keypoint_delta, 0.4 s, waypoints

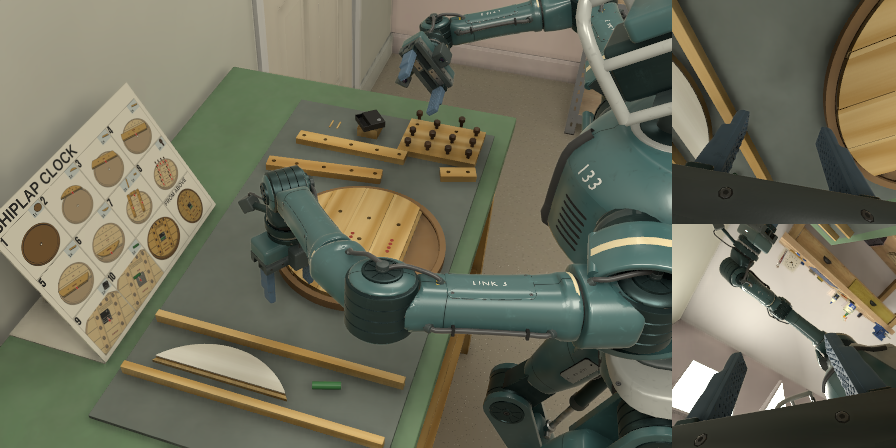R 140 787 1200, -24 0 -97, 62 77 -15, 76. L -90 959 888, -3 100 0, 80 2 59, 65. Base. Camera 1054, -1 68 73, 100 1 0

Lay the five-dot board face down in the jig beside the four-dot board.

R500500500500500500500500500 L413504429472498527539502473 B500500500
